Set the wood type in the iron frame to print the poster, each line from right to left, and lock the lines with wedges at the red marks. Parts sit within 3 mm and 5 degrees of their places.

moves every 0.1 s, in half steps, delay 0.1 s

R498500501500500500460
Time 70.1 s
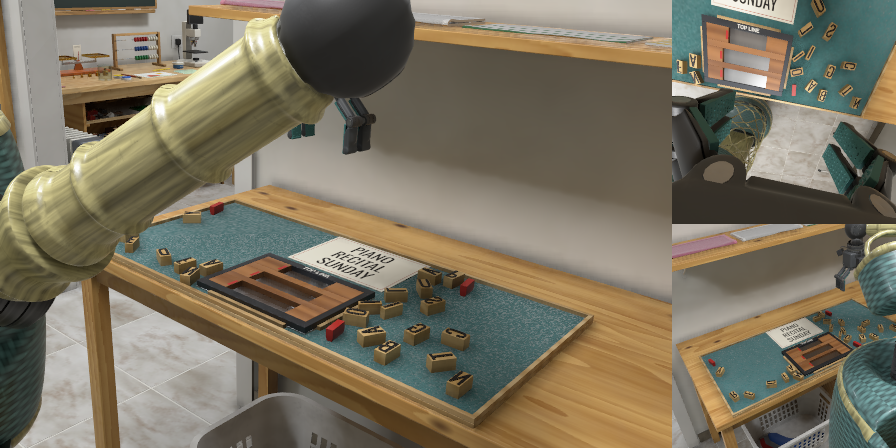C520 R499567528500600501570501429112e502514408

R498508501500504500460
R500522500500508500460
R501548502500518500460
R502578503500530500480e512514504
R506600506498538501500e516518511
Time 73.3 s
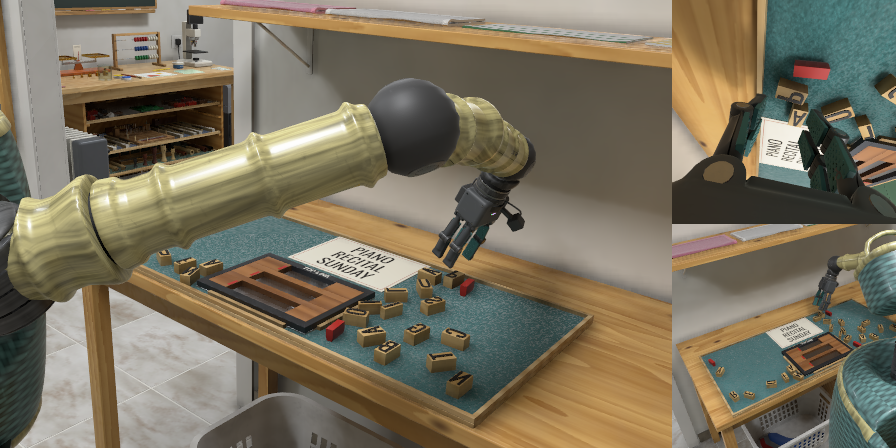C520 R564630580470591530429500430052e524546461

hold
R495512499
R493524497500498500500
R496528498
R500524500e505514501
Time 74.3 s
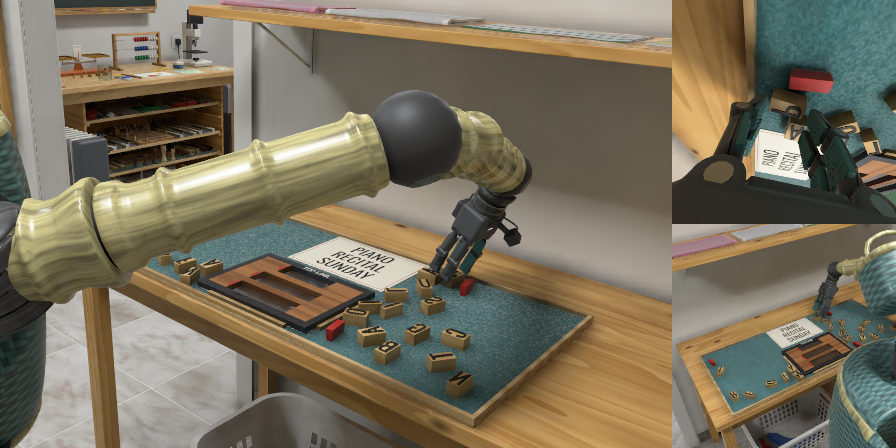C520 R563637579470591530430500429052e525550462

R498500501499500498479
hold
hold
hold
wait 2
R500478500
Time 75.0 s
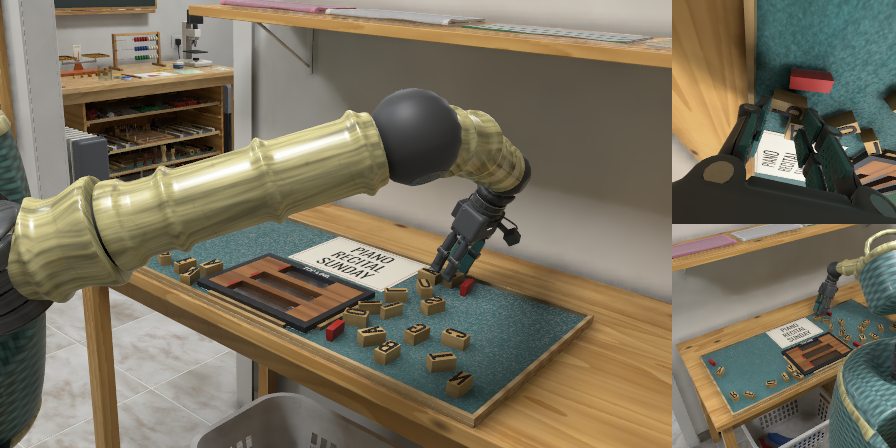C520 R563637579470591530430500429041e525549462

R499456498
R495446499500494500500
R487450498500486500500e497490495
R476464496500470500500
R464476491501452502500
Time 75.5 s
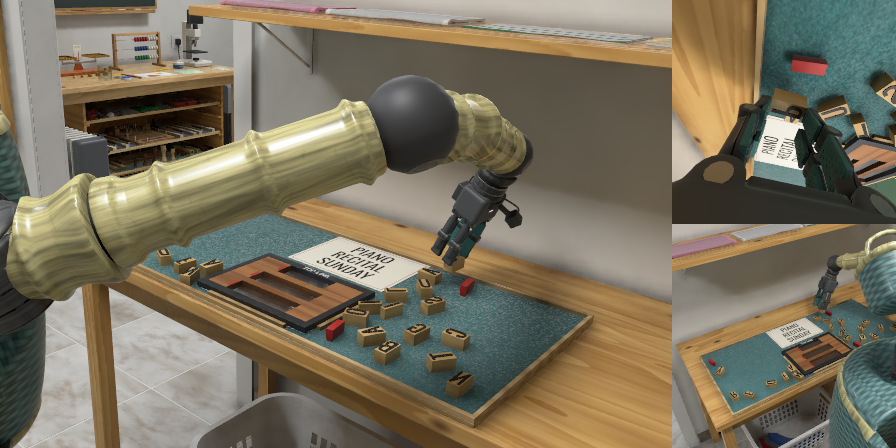C520 R562627579469591528433501426041e523545461

R452486489503436501500
R444496489502426499500e501512521
R443500487502422499500
R445500486501422502500
R445498486501422502500e496504528
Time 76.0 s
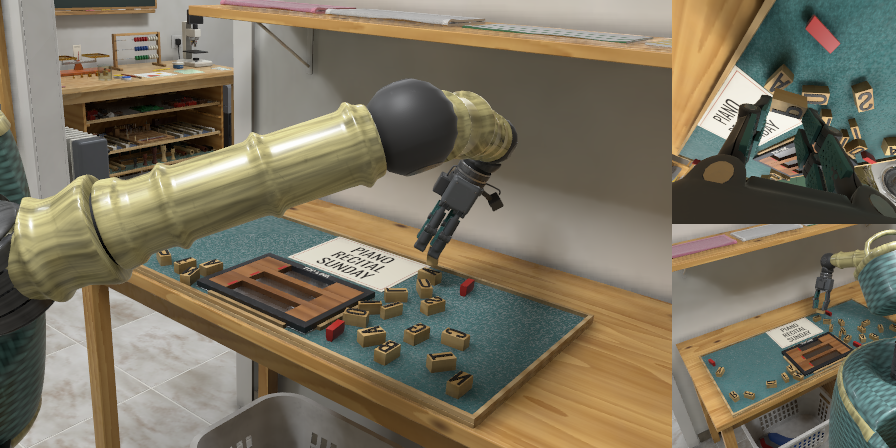C520 R550624576459591509486503401041e523547464

R445500486501422502500e497504525
R447500485501422502500e495498526
R448500487501422502500e492494526
R447498490502422503500e493494523
R449498489502422503500e493492523
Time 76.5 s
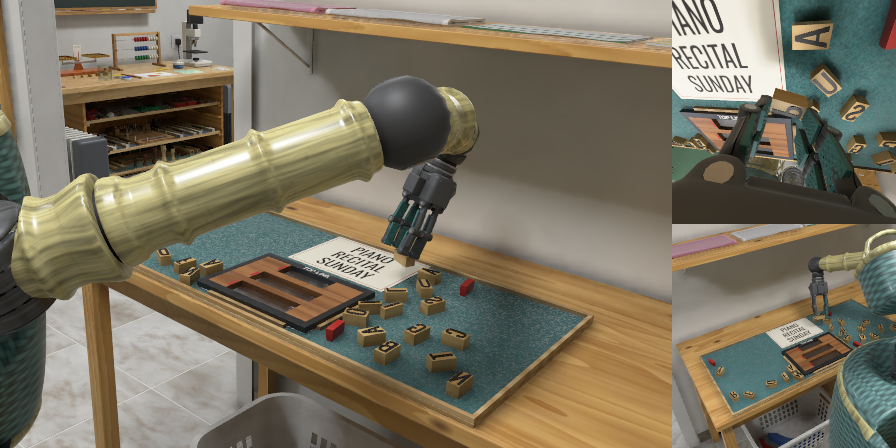C520 R536625572463591480556505417041e522547471

R449500489501422502500e492490519
R450500490499422503500e491490517
R450498490500424504500e492488514
R451498492500424504500e492486510
R451498492499424503500e492486510
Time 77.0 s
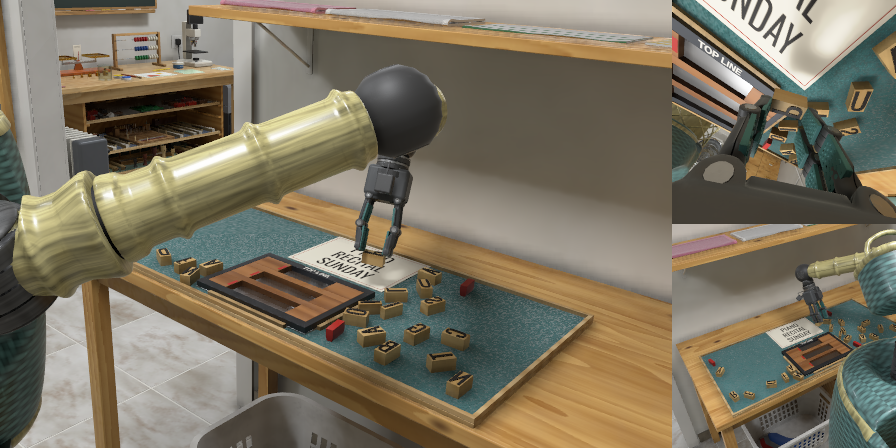C520 R522625569483590461597508476041e520544475

R449500493498422504500e492486507
R448500494498422504500e493486504
R449500496499424503500e494486501
R451506497499430505500e496490500
R456514496498438504500e498496501
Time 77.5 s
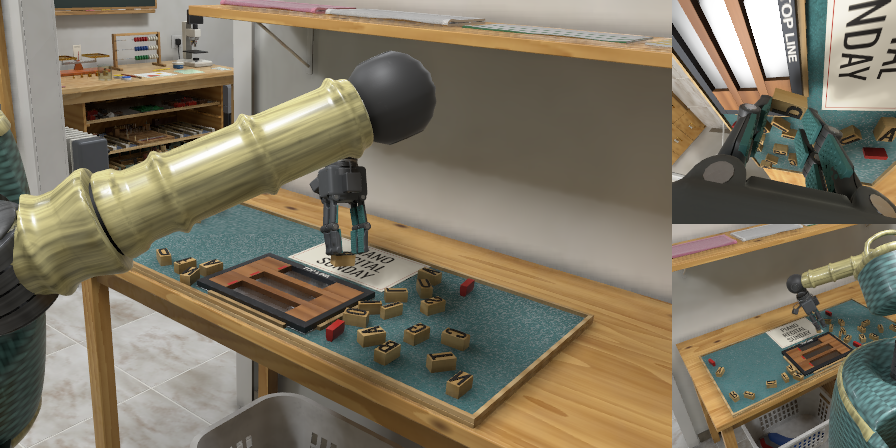C520 R508625567512590458588510547041e518540477

R468518498499454503500e501502502
R481518500499472503500
R490510499499488503500
hold
hold
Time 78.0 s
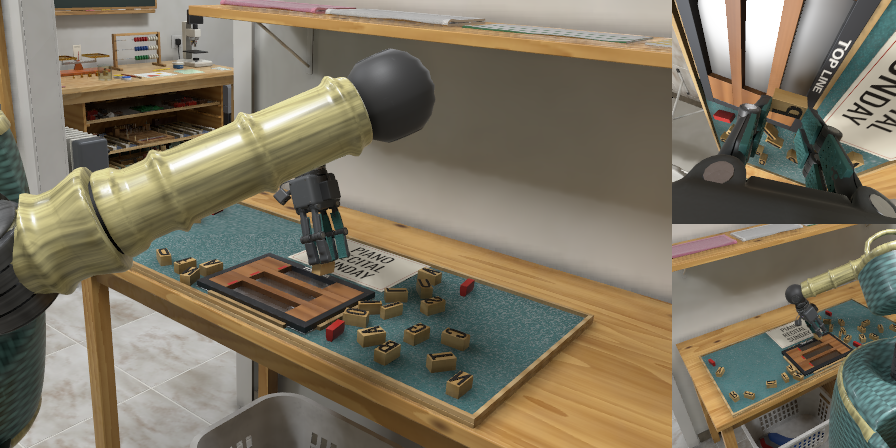C520 R501629566525590464564513576041e518540477

hold
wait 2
R500500500
R501502502
hold
R500500500
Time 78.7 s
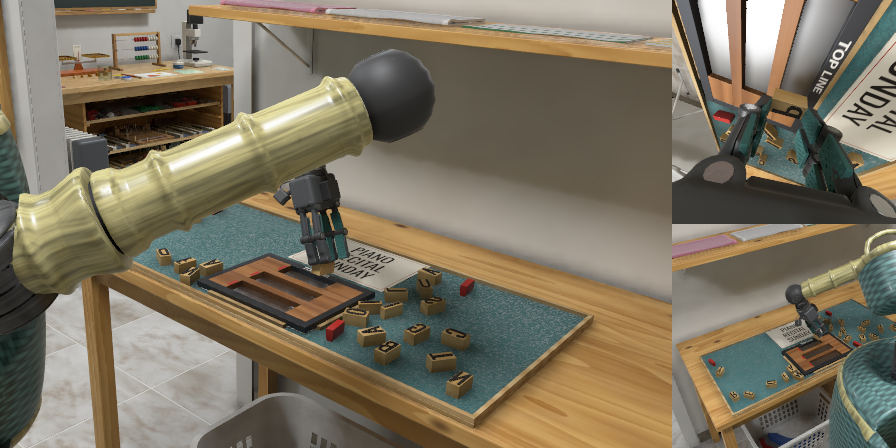C520 R501629566525590464564513576041e518540477

hold
hold
R499514498501498497500
R500528496500498496500
R501528497
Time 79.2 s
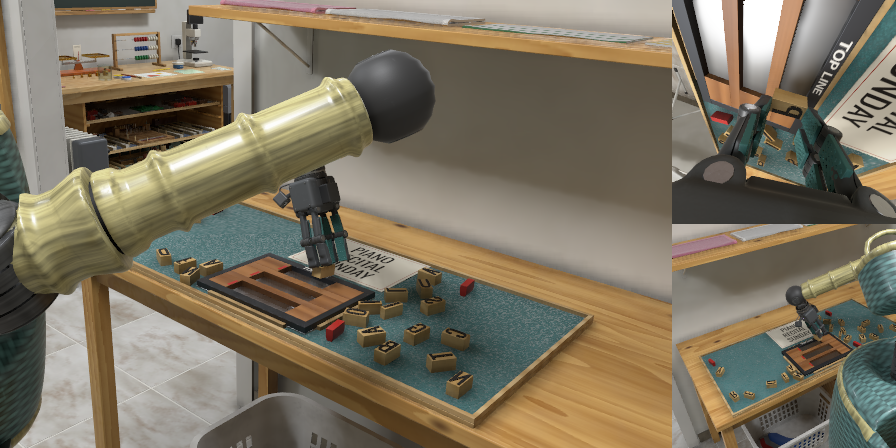C520 R501631566526590464564512576041e518540477

R500520500e503514505
R502510503
R503504505502500499500
R501506502508500493500
R497510495513500487500
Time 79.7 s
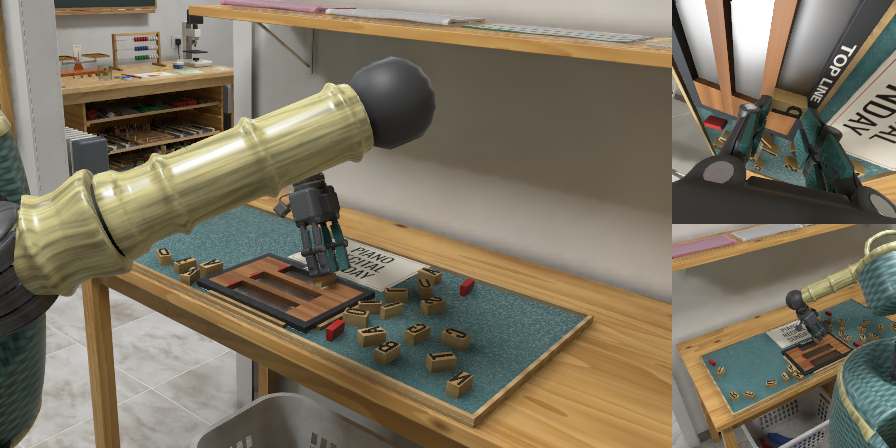C520 R502635566527590464564511576041e518542479

R499512491514500489500
R499512491509500495500
R500506496503500498500
R499504498
hold
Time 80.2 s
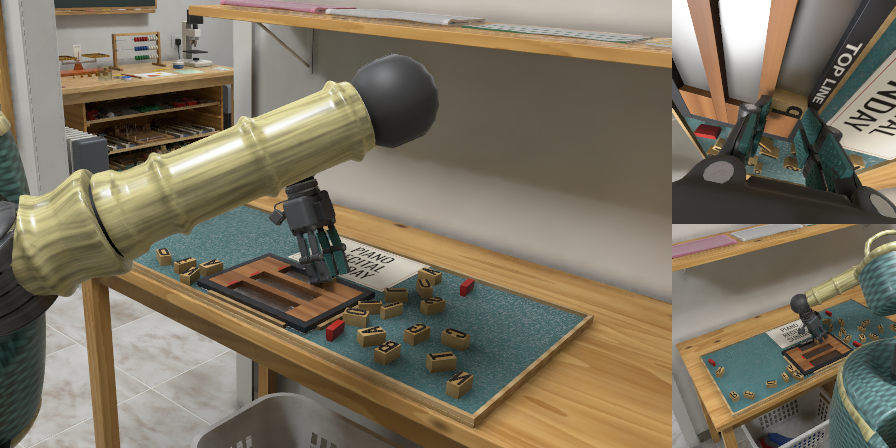C520 R501637565534590473564499577041e519541475

hold
R500500500500500500500
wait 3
R500500500500500500510
R500500500500500500506
hold
hold
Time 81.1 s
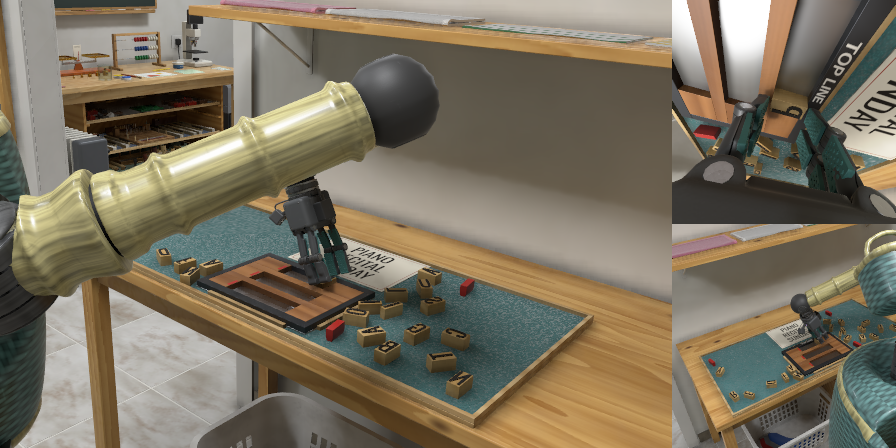C520 R502637565533590473564499577047e519541475

R498494501
R499478498
R502466496501500502505
R511462491505504509500e507496461
R526468482514508520500e514498426
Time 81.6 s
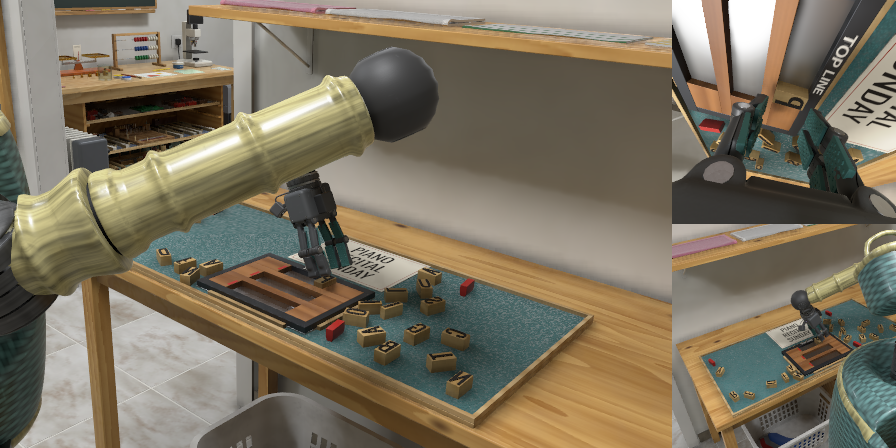C520 R502632564532591474564499576052e518539473

R547484465528514532500e515490384
R561494450541518541500e511488347
R570498442548520546500e503496326
R574500441552520548500e496512325
R572500445552520544500e492528339
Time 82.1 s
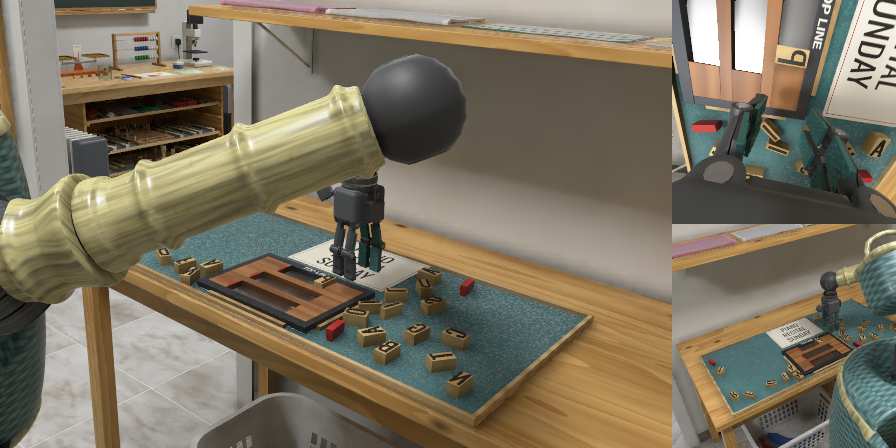C520 R515629554502600498574500568052e521537440

R560502452545518536500e491534368
R541506466532512523500e493530414
R522506482519506512500
R509504495
R500502500501502502500
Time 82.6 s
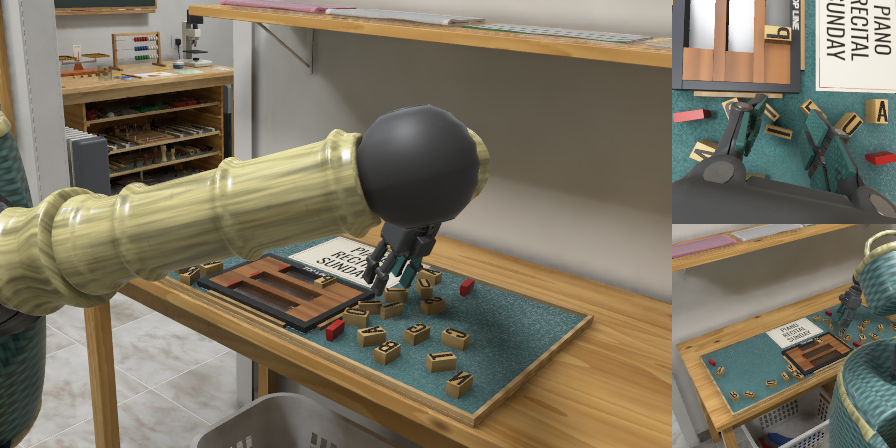C520 R529630544476591535582500557052e520545411

hold
hold
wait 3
R498498501
hold
hold
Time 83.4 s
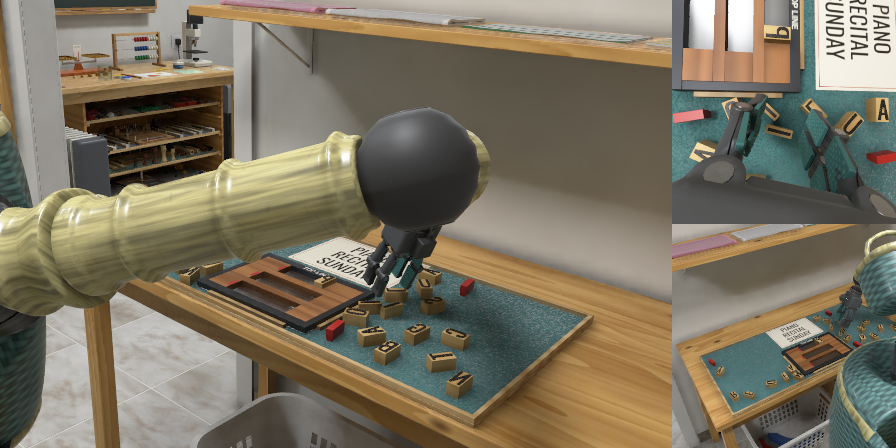C520 R529630543476591535582500557052e520545410

R501514502
R502526503500498500500
R501530502
R500524500
R498520501
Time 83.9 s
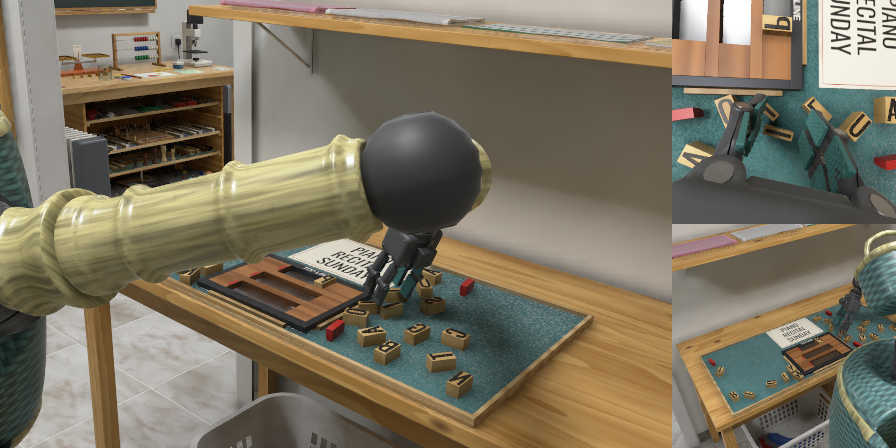C520 R529635544476591534582500558052e520547412

R498516501
hold
hold
R498498501502500499479
hold
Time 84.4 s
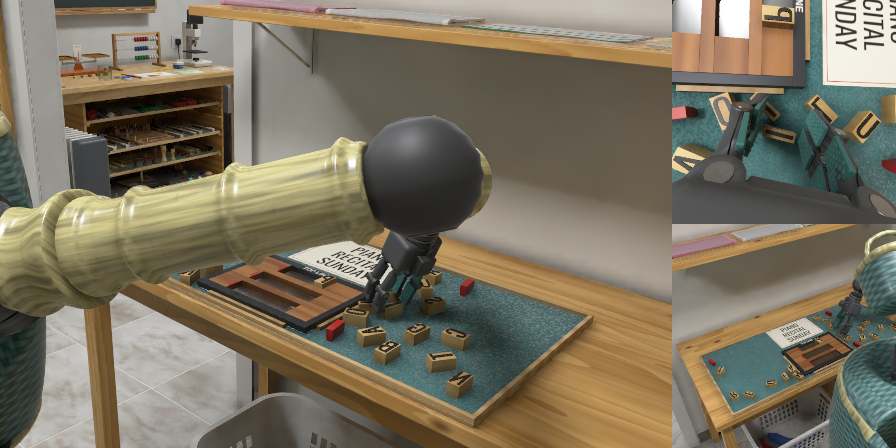C520 R529638544476591535582500557052e521548412

hold
hold
hold
hold
R500478500
R498458501
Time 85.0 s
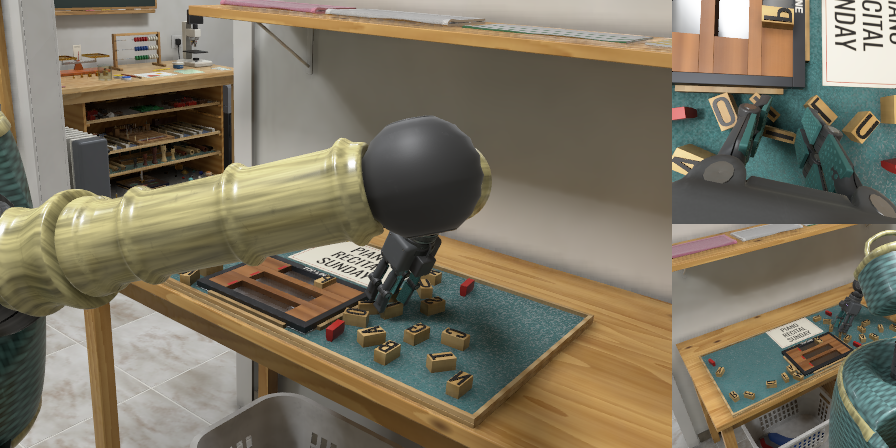C520 R529638544476590535582499557041e521548412

R491448505
R484452512498498501500
R467464527497492502500e501484525
R449476542496488505500
R432490554494486506500
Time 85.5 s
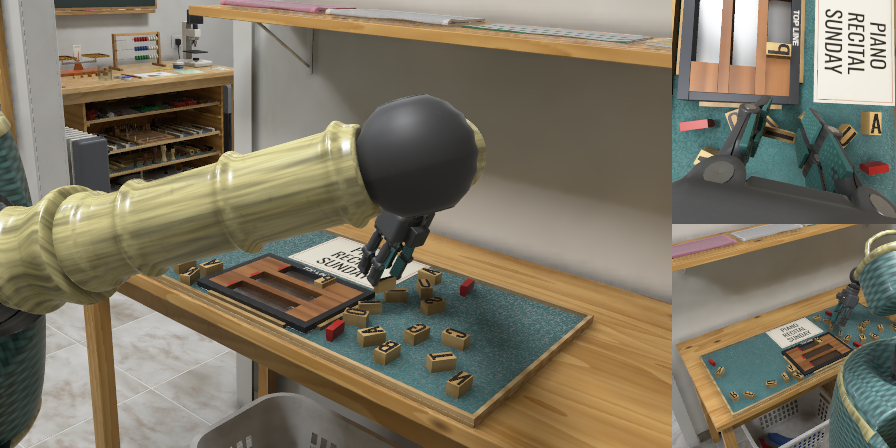C520 R524626548474591533580501561041e520543413

R423496562494484506500
R420498564495484508500
R420502564495484508500e506492585
R424510560496484505500e506498580
R434518553496486505500
